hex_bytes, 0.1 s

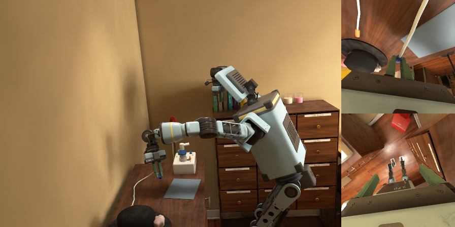R 284 516 2173, 0 100 0, 43 0 90, 110. L -130 715 1515, 16 87 -46, 94 1 35, 13. Base. Camera 837, -2 25 97, 100 10 0

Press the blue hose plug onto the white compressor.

80080080080080080000087888F7157978C771AEC0800800800
